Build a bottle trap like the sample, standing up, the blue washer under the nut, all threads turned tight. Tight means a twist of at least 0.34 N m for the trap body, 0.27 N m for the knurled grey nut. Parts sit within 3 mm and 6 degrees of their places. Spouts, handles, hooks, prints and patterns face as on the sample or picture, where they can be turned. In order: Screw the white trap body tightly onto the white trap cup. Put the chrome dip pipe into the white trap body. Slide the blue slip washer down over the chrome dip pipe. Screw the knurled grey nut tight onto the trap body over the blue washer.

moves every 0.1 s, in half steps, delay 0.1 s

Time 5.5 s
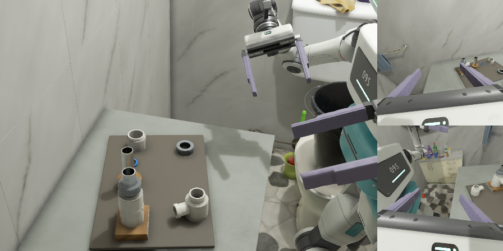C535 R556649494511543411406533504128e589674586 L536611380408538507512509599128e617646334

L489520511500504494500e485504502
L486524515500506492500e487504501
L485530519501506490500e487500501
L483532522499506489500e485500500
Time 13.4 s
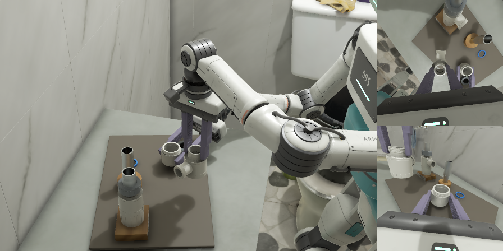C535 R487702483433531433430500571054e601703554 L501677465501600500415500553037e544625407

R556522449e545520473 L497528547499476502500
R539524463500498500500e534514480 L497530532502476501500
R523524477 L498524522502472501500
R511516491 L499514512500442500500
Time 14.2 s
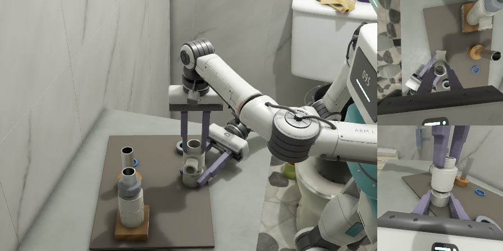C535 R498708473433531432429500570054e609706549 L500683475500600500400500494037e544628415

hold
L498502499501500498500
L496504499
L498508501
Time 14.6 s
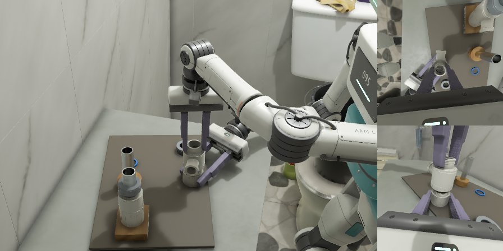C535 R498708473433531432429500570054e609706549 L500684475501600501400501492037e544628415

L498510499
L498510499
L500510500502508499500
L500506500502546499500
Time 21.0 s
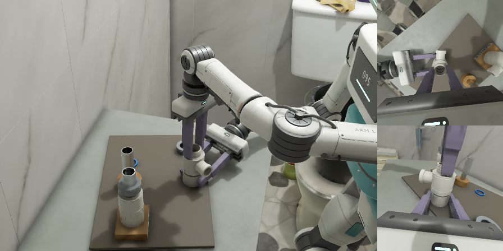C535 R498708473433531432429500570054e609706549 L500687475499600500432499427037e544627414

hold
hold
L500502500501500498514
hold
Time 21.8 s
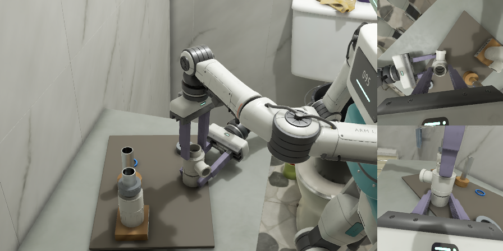C535 R498708473433531432429500570054e609706549 L500687475499600500429500429051e544628414

L500500500500492500500
L500500500500454500500
L500500500502412501500
L500500500502394501500
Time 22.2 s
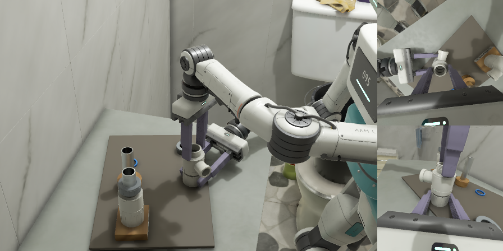C535 R498708473433531432429500570054e609706549 L500687475499600501458500409051e544628414

L500500500500392500500
L500500500501392498500
L500500500502392499500
L500500500502390501500
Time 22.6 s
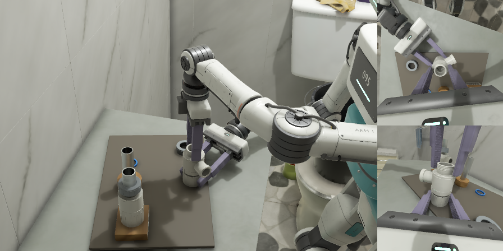C535 R498708473433531432429500570054e609706549 L500687475499600501538501407051e544627414

L500500500500390500500
L498500499501392498500
L500500500502392499500e497508503
L499500502502392501500
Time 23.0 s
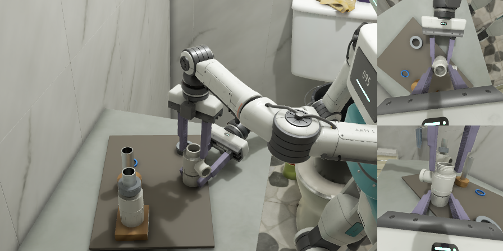C535 R498708473433531432429500570054e609706549 L500687475499600500590501456051e544627414

L500502500500392500500
L500502500501390498500
L500500500500390500500
L500500500500392500500
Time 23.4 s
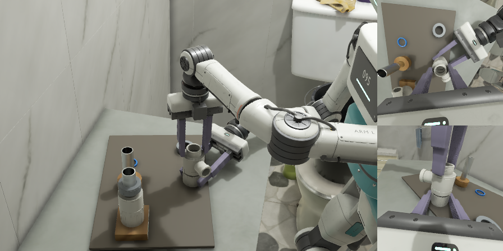C535 R498708473433531432429500570054e609706549 L500687475499600500589500546051e544628414

L500500500502392501500
L500500500502390501500
L500500500500390500500
L499500502501392498500
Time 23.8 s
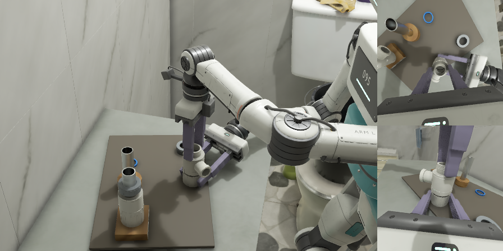C535 R498708473433531432429500570054e609706549 L500687475499600500536500593051e544628414

L499500502502392501500
L500500500500392500500
L501500498500392500500
L500500500500390500500
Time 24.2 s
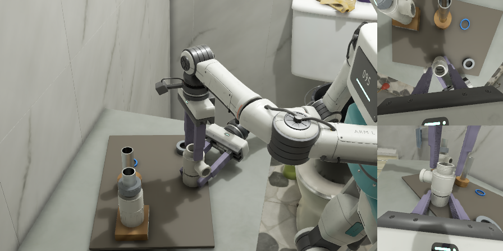C535 R498708473433531432429500570054e609706549 L500687475499600500447499585051e544629414

L498500499502390499500
L500500500502392499500
L500500500500392500500
L500500500500394500500
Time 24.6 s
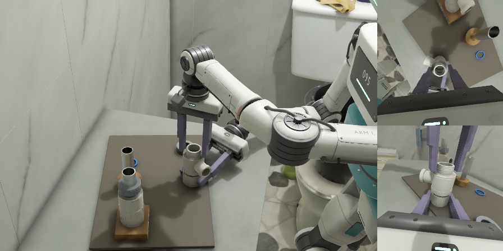C535 R498708473433531432429500570054e609706549 L500687475499600501402499518051e544629414

L500500500500402500477
L500500500501438498500
L500500500501476498500
L500500500500494500500
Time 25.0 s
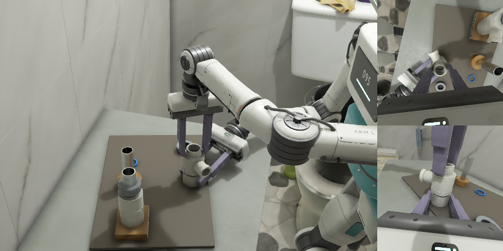C535 R498708473433531432429500570054e609706549 L500687475500600500405500470038e544629414

hold
hold
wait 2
L500502500500546500500
L500502500499592502500
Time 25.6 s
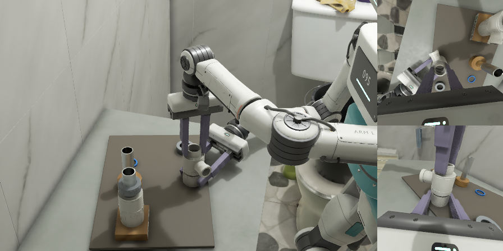C535 R498708473433531432429500570054e609706549 L500687475499600500405500469037e544629414

L498502499499608502500
L498502499499608502500
L498502499499608502500
L498502499499610502500
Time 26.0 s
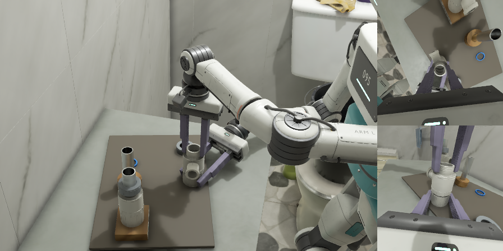C535 R498708473433531432429500570054e609706549 L500687475500600501410500543037e544629414

L498502499499610502500
L498502501499608502500
L498502501499608502500
L498502501499610502500
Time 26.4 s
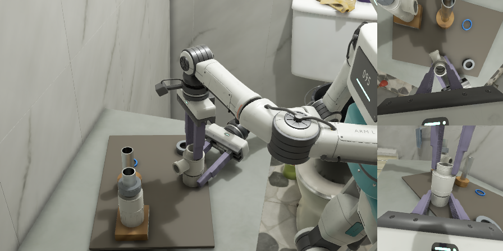C535 R498708473433531432429500570054e609706549 L500687475500600500480500598037e544628415

L498502501501610502500
L498502501501610502500
L498502501501610502500
L497502503501608502500
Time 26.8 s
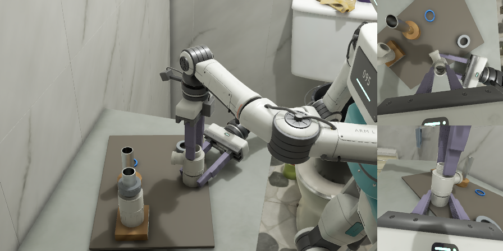C535 R498708473433531432429500570054e609706549 L500687475500600500551500586037e544628415

L497502503501608502500
L497502503501610502500
L497502503501610502500
L499502504501608502500
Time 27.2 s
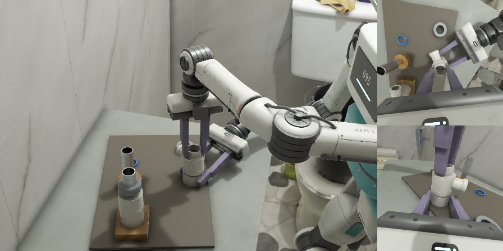C535 R498708473433531432429500571054e609706549 L500687475500600500598500521037e544628415

L499502504501608502500
L499502504502610501500
L499502504502610501500
L499502502502610501500
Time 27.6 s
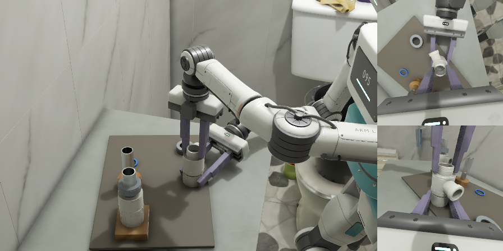C535 R498708473433531432429500571054e609706549 L500687475500600500575500434037e544628415

L499502502502610501500
L499502502500610500500
L499502502500608500500
L499502502500608500500
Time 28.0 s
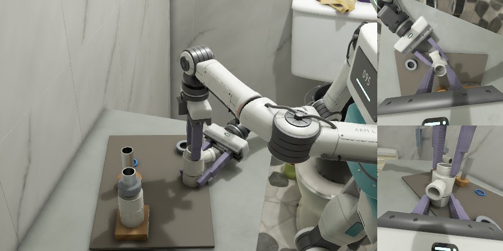C535 R498708473433531432429500570054e609706549 L500687475499600500511500401037e544627414

L500502500500610500500
L500502500500602500500
L500502500500562500500
L500502500500522500500
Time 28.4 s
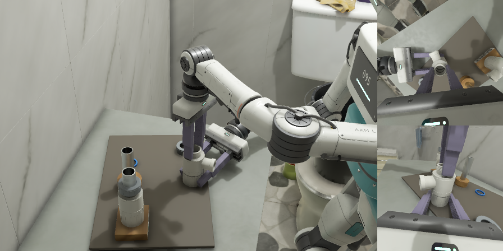C535 R498708473433531432429500570054e609706549 L500687475499600500432500427037e544627414

hold
hold
L500502500500500500514
hold
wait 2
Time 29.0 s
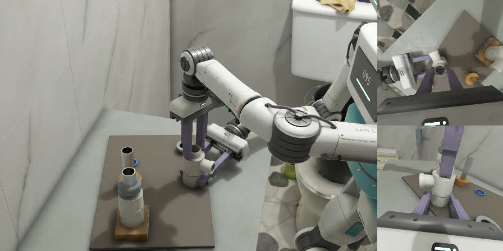C535 R498708473433531432429500570054e609706549 L500687475499600500429500430037e544627414

hold
hold
L500498500500492500500
L500498500500456500500
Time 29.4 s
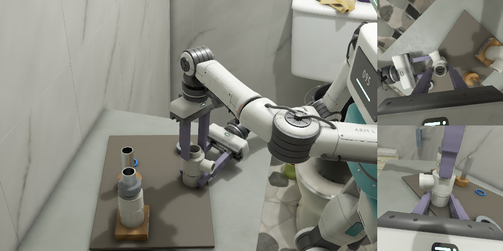C535 R498708473433531432429500570054e609706549 L500688475499600500429500430051e544628414

L500500500502416501500
L500500500502400501500
L498500499501396498500
L499500502501396498500
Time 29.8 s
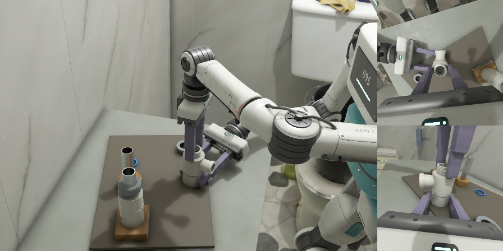C535 R498708473433531432429500570054e609706549 L500688475499600501474500403051e544628414

L500500500500396500500e499510502
L500500500502396501500
L500502500502396501500
L500500500500396500500
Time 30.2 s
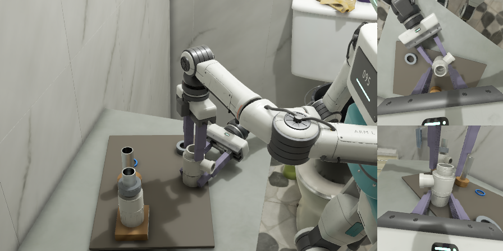C535 R498708473433531432429500570054e609706549 L500688475499600501559501419051e544629414

L500500500501396498500
L500500500502396499500
L500502500502398501500
L500500500500398500500
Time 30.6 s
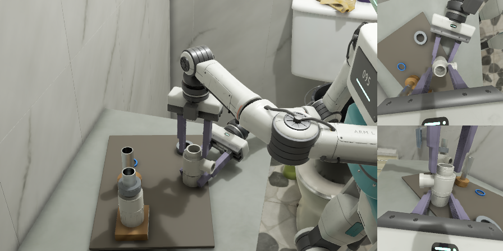C535 R498708473433531432429500570054e609706549 L500688475499600501599501485051e544629414

L498500499500396500500
L498500499500396500500
L500500500502396501500
L500500500502396501500
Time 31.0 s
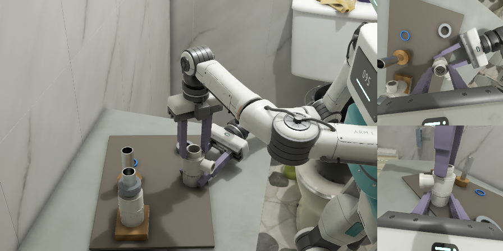C535 R498708473433531432429500570054e609706549 L500688475499600500580501560051e544629414

L500500500501396498500
L500500500501396498500
L500500500500396500500
L500500500500396500500
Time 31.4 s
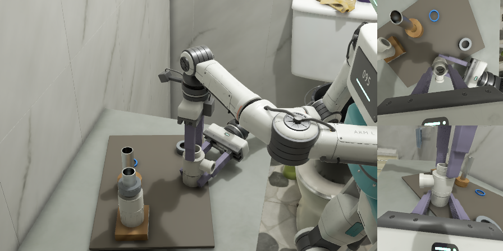C535 R498708473433531432429500570054e609706549 L500687475499600500514500599051e544629414

L500500500502396501500
L500500500502396501500
L500500500500398500500
L499500502501400498500
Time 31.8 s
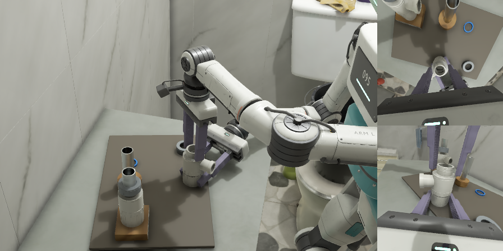C535 R498708473433531432429500570054e609706549 L500687475499600501439499579051e544629414

L500500500501406498480
L500502500500440500500
L500502500500476500500
L500500500
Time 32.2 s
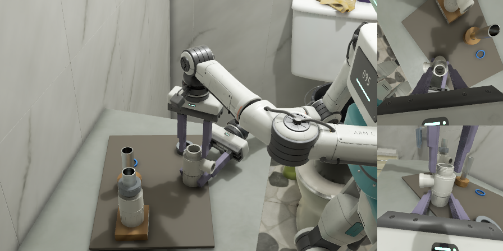C535 R498708473433531432429500570054e609706549 L500688475499600500407499536043e544630414

hold
hold
L500500500500500500493
L500500500500500500504
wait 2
L498500499500546500500
L498500499500592500500
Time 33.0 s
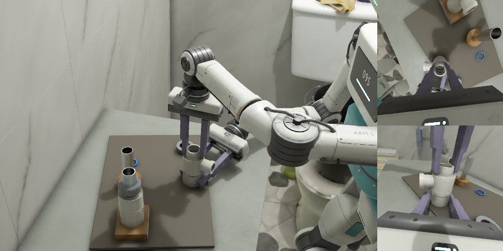C535 R498708473433531432429500570054e609706549 L500688475499600500408499539038e544629414

L498500499500608500500
L498500499499608502500
L498500499499608502500
L498500501499608502500
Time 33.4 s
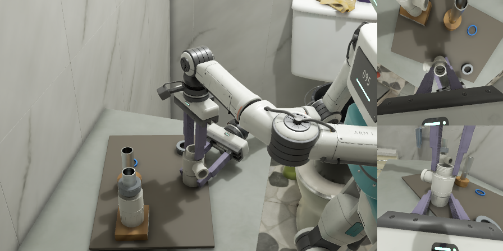C535 R498708473433531432429500570054e609706549 L500688475500600501455499589038e544629414

L498500501499610502500
L498500501499610502500
L498500501499608502500
L498500501499608502500
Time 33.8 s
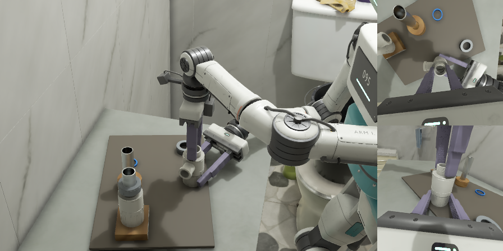C535 R498708473433531432429501571054e609706549 L500688475500600501545499589038e544629414

L498500501499610504500
L498500501499610504500
L497500503499608502500
L497500503499608502500
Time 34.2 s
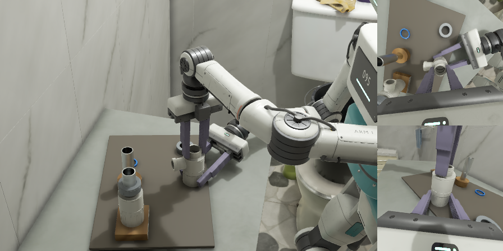C535 R498708473433530432429500571054e609706549 L500688475500600500596500527038e544628415

L499500504501610502500
L499500502501610502500
L499500504501608502500
L499500504501608502500
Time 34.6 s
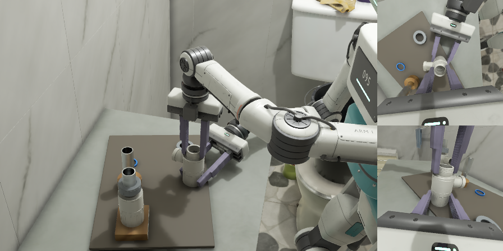C535 R498708473433530432429500570054e609706549 L500688475500600500590500456038e544628415

L499500504501610502500
L499500504502610501500
L499500502502608501500
L501500502502608501500
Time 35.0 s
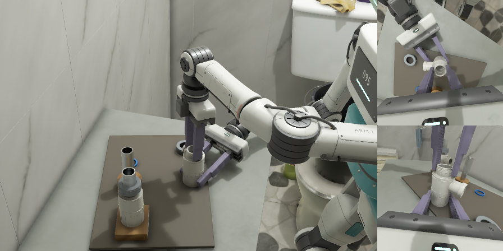C535 R498708473433531433429500571054e609706549 L500688475500600499529500404038e544628415

L501500502502610501500
L499500502500604500500
L501500498500570500500
L500500500500530500500
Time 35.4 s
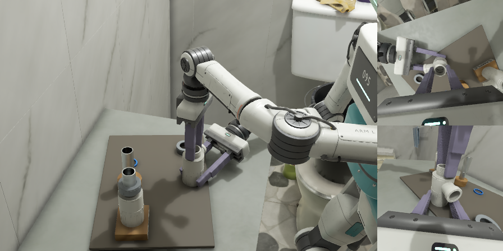C535 R498708473431531435431500573054e610707547 L500688475499600500454500411039e544628414

L500500500
hold
R501502496500492500523 L500500500500508500514
hold
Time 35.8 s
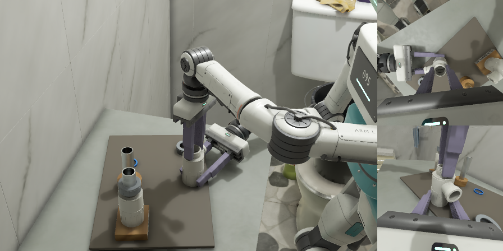C535 R498708473431531434431500573054e610707547 L500688475499600500445500416038e544628414

hold
hold
hold
L501500498
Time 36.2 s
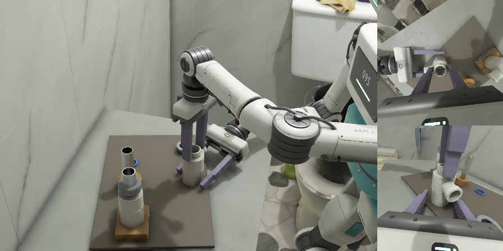C535 R498709473433531433429500571077e609706549 L500688475499600501443500418052e544628414

R503496503 L501500498500492500500
R521490520 L500500500500454500500
R541482540 L500498500500414500500
R556474555 L500496500500394500500
